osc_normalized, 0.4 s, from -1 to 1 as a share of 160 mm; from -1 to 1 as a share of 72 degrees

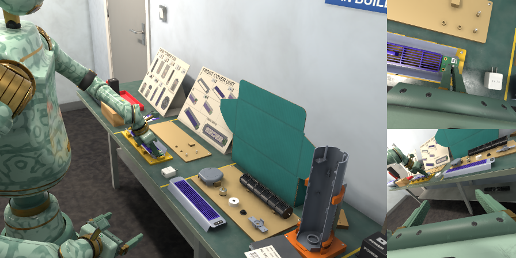R 295 -255 74, 66 71 -25, 68 -71 -20, 110. L 460 220 44, 43 13 -89, 29 -96 0, 6. Base. Camera 279 -1115 814, 22 87 -44, 97 -24 2

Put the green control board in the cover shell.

[0.000, 0.000, 0.000, 0.000, 0.000, 0.000, -1.00, -0.003, 0.002, -0.005, 0.000, 0.000, 0.000, 0.61, 0.000, 0.000, 0.000]
